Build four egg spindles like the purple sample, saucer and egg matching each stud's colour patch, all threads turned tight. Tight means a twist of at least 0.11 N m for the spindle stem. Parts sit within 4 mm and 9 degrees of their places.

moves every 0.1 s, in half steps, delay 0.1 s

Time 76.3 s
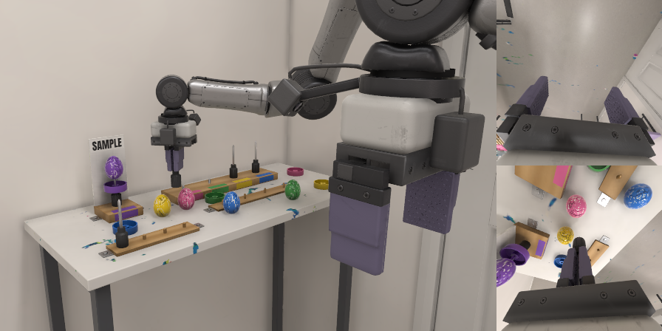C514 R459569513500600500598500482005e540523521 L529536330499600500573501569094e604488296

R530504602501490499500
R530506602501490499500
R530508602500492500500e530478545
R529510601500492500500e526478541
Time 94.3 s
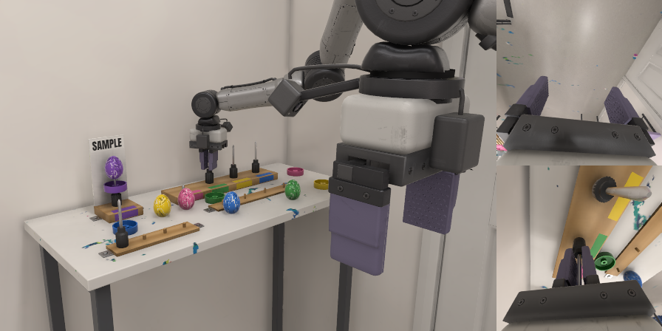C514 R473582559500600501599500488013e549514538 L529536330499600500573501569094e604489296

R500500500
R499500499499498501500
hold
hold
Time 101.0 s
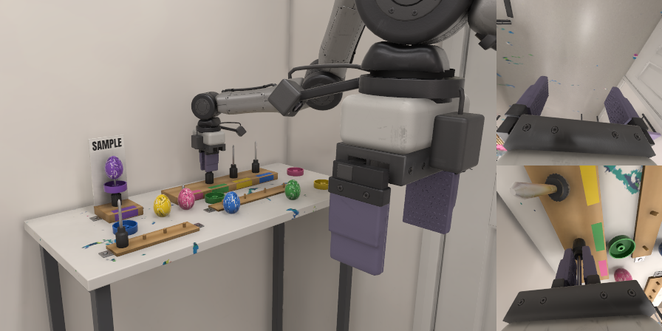C514 R473583559500600500541500409014e545522524 L529536330499600500573501569094e604489296

R500500500500620500500
R500500500500618500500
R500500500499620501500
R500500500499620501500
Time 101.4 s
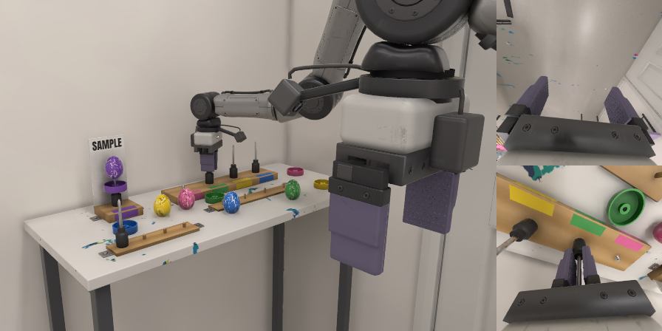C514 R473583559500600501455500411014e540526513 L529536330499600500573501569094e604489296

R500500500500618500500
R500500500500618500500e456504448
R500500500499620501500
R500500500499620501500
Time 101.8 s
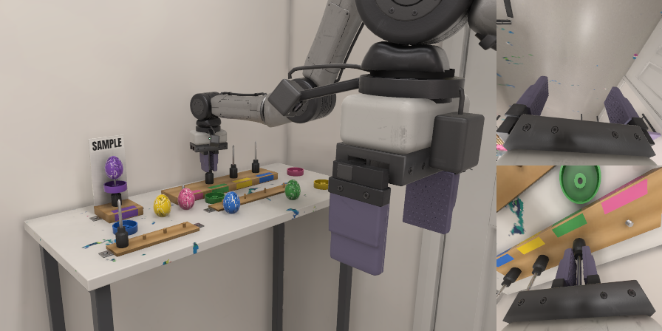C514 R473583559500600500402500479014e531527502 L529536330499600500573501569094e604489296

R500500500500620500500
R500502500501620499500
R500502500500612500500
R500502500500570500500
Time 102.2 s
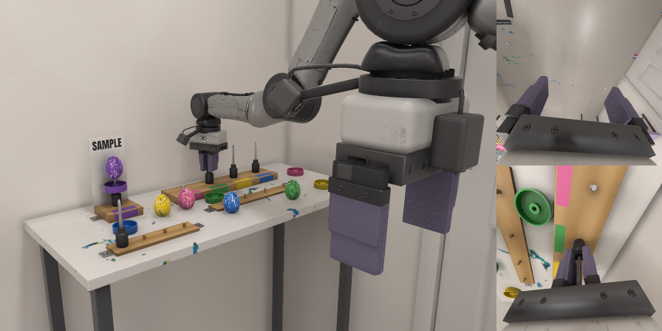C514 R473583559500600500422500563014e521524494 L529536330499600500573501569094e604489296

R500500500500526500500
hold
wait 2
R499500499500500500514
hold
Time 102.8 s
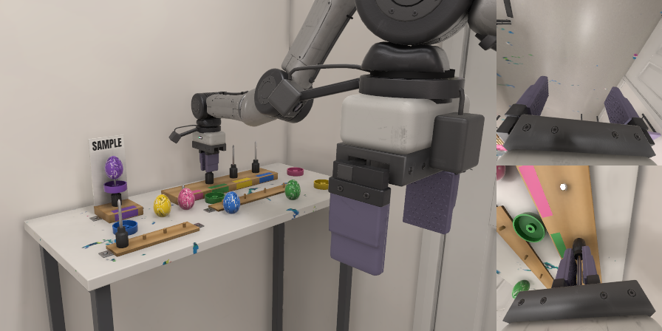C514 R473583559500600500436500577014e520524494 L529536330499600500573501569094e604489296

hold
hold
hold
R501500501
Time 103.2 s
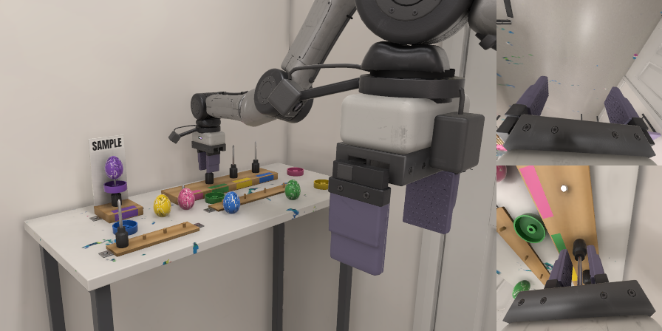C514 R473583559500600500436500577028e520524493 L529536330499600500573501569094e604489296

R500498500500496500500
R495490486500470500500
R490480471500442500500
R485480457500418500500
R481482450500402500500
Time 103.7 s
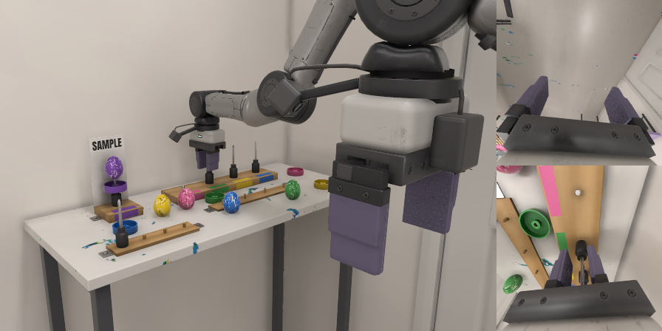C514 R471580555500600500417500555028e524526492 L529536330499600500573501569094e604489296

R480486445500396500500
R480488445500396500500
R480488445500394500500
R480488445499394499500
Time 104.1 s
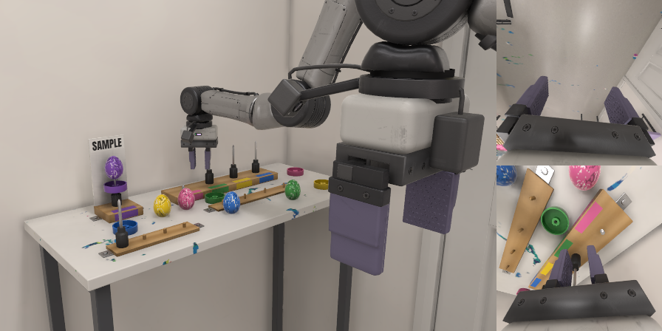C514 R467577543500600501402500481028e532529492 L529536330499600500573501569094e604489296

R479490447497396500500
R479488447499396501500
R480490445500396500500
R480490445500394500500
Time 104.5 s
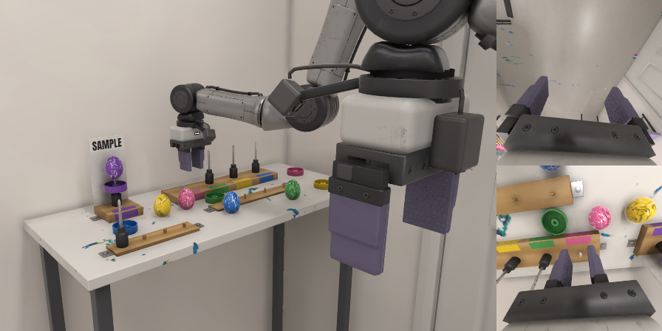C514 R462575531500600501444500417028e537530498 L529536330499600500573501569094e604489296

R479490447499396501500
R480490445497396500500
R480490445500396500500
R479490447500396500500
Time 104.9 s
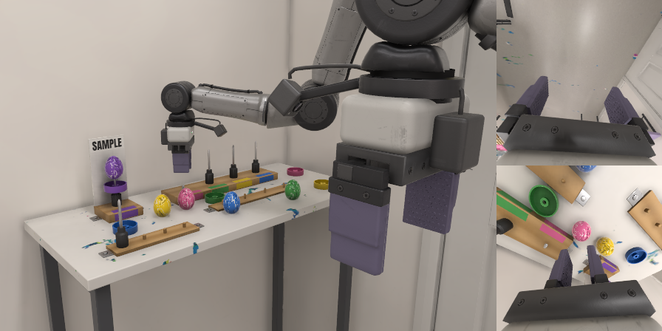C514 R458573519500600500519500402028e539528506 L529536330499600500573501569094e604489296

R479492447500394500500
R477490445500396500500
R477490442497402500500e475484523
R475490434497414500500
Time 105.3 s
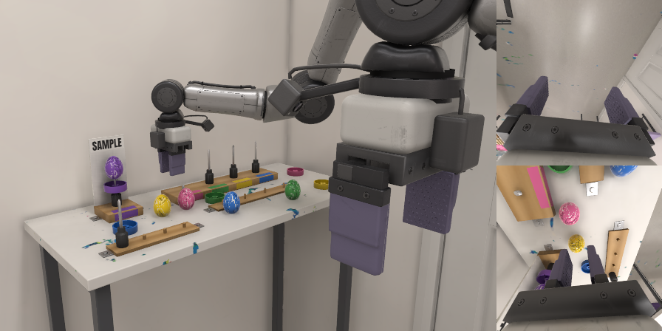C514 R454571509500600501577500437028e536526512 L529536330499600500573501569094e604489296

R469488418499448501500
R465486405
R463488396
R461490395
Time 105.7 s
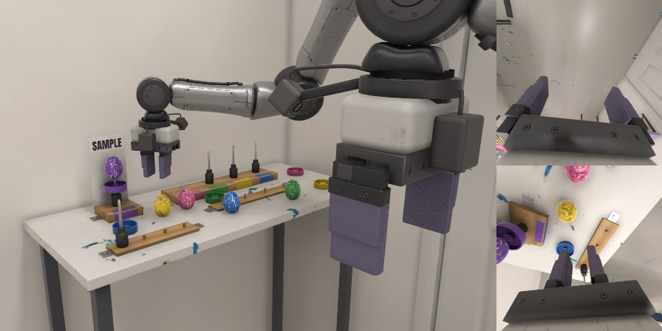C514 R447568489500600500596500473028e526524505 L529536330499600500573501569094e604489296

R461492398500500500500
R464494401
R470502416
R476508435
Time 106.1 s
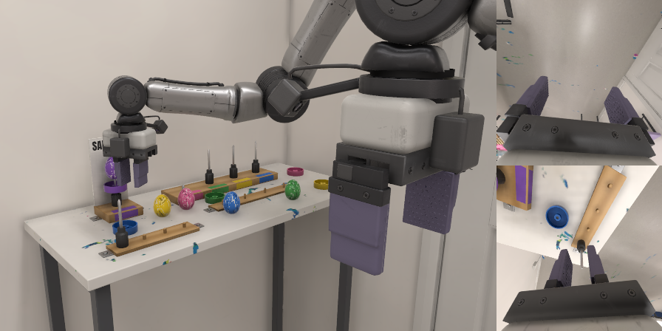C514 R439567467500600500596500473028e516522491 L529536330499600500573501569094e604489296

R488508465
R496502490
hold
hold
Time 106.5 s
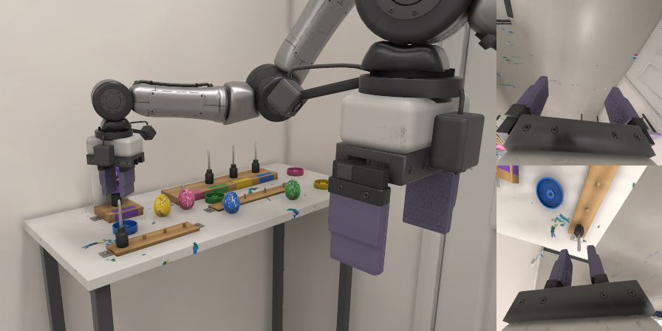C514 R437568460500600500596500473028e514521488 L529536330499600500573501569094e604489296

R500526500
R500554500
R500564500
R499560499500500500491
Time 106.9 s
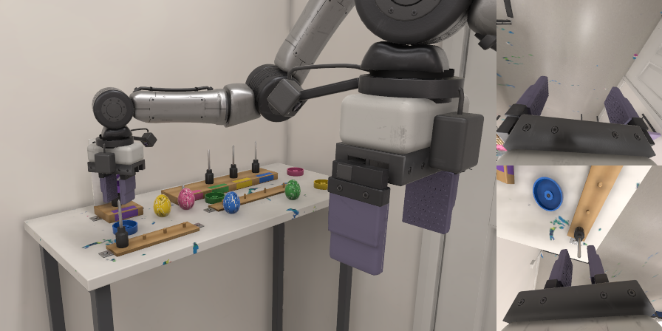C514 R437576460500600500596500472028e514521486 L529536330499600500573501569094e604489296

R499548499
R500536500
R501520501
hold
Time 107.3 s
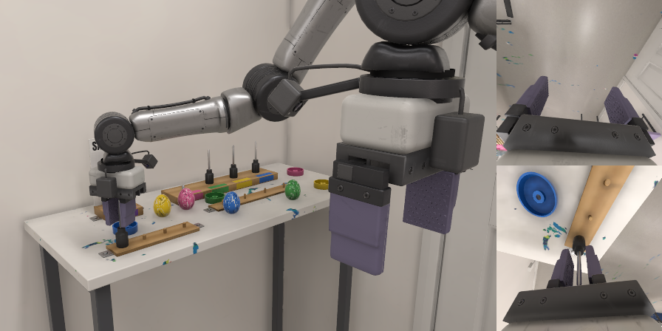C514 R437585460500600500596500473019e512521485 L529536330499600500573501569094e604489296

hold
R500500500500500500481
hold
hold
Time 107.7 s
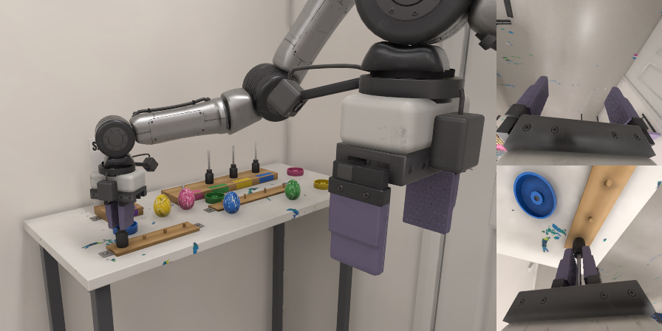C514 R437586460500600500596500473006e513521485 L529536330499600500573501569094e604489296

hold
hold
hold
R500474503500498500500e506504500
R501450507
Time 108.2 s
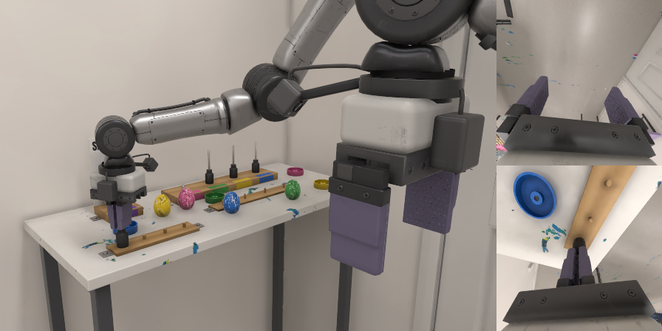C514 R437585460500600500596500473005e513521485 L529536330499600500573501569094e604489296

R507440534500494500500
R514442566500492500500
R520454590500492500500
R523470600500492500500
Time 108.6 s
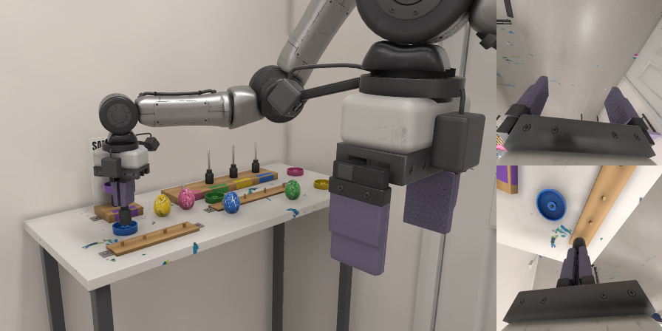C514 R439573470499600500597501477005e518523496 L529536330499600500573501569094e604489296

R525482605501492499500
R524488607501492499500
R524492607499490499500
R524498607500490500500
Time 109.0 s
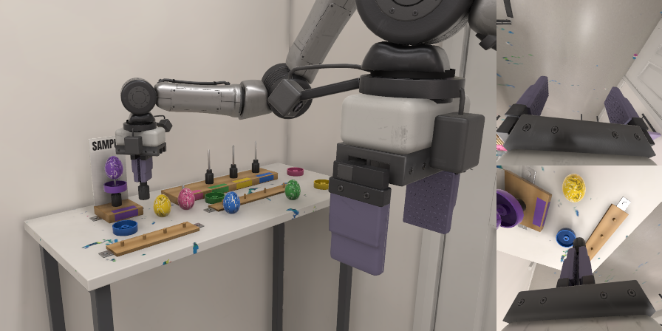C514 R444569493500600500599500483005e525521512 L529536330499600500573501569094e604489296

R524502607500492500500e531486561
R523504606500492500500e528486555
R524506607500492500500
R524510607501492499500
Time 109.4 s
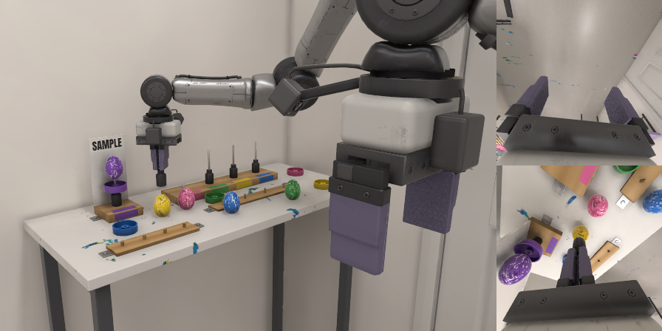C514 R449569513500600500599500489005e530519522 L529536330499600500573501569094e604489296

R523514606501492499500
R522518602501492501500
R520522585501492501500
R515524562500494500500
